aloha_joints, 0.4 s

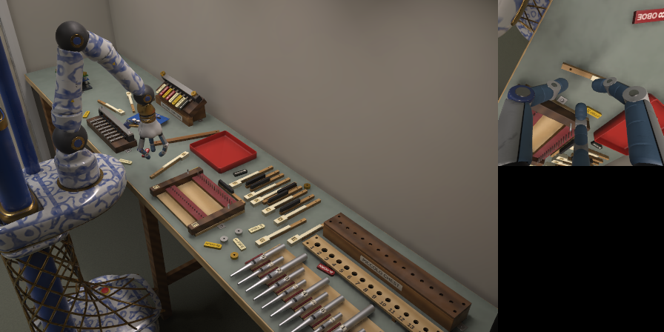R joints -9 8 -10 140 5 30 -16, 352 4 102, 4 2 -100, 98 19 4, 38, tips 0 -29 146, 22 13 146, -23 13 146. Torso joints 579. Base. Camera -298 -1533 1153, 48 67 -57, 81 -59 -2
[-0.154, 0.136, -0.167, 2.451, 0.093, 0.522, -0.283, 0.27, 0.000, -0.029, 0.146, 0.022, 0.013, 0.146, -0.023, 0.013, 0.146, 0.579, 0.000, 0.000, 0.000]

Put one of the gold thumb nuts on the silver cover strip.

[0.109, 0.189, -0.256, 2.394, 0.138, 0.552, -0.711, 0.17, 0.000, -0.029, 0.147, 0.023, 0.014, 0.147, -0.023, 0.014, 0.147, 0.579, 0.000, 0.000, 0.000]
